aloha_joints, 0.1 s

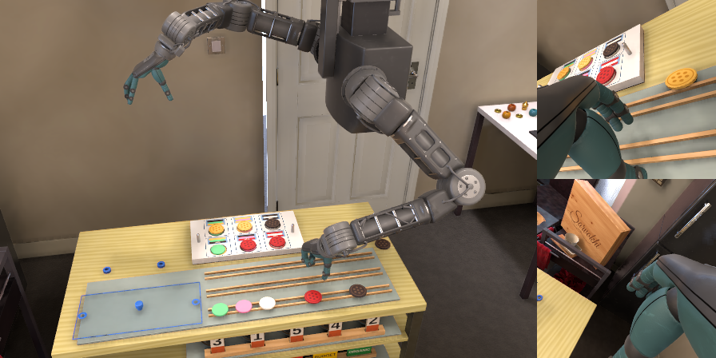R joints 107 18 -92 80 -108 79 -116, 637 -9 488, 0 0 -100, 100 0 0, 96, tips 15 -12 123, 21 106 124, 4 106 125, -13 107 122. L joints -51 24 24 124 72 -71 -82, 194 337 58, 0 0 -100, -38 92 0, 54, tips 15 -12 124, 24 -82 126, 6 -81 125, -10 -40 66. Torso joints 565. Base. Camera 512 1425 1095, -13 -83 -54, -99 16 -1
[-0.898, 0.426, 0.421, 2.157, 1.256, -1.231, -1.440, 0.56, 0.015, -0.012, 0.124, 0.024, -0.082, 0.126, 0.006, -0.081, 0.125, -0.010, -0.040, 0.066, 1.868, 0.316, -1.611, 1.398, -1.877, 1.372, -2.021, 1.00, 0.015, -0.012, 0.123, 0.021, 0.106, 0.124, 0.004, 0.106, 0.125, -0.013, 0.107, 0.122, 0.565, 0.000, 0.000, 0.000]

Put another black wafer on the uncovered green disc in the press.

[-0.993, 0.349, 0.539, 2.148, 1.315, -1.294, -1.605, 0.57, 0.015, -0.012, 0.124, 0.024, -0.082, 0.126, 0.006, -0.081, 0.125, -0.010, -0.040, 0.066, 1.869, 0.316, -1.611, 1.398, -1.877, 1.373, -2.022, 1.00, 0.015, -0.012, 0.123, 0.021, 0.106, 0.124, 0.004, 0.106, 0.125, -0.013, 0.107, 0.122, 0.564, 0.000, 0.000, 0.000]
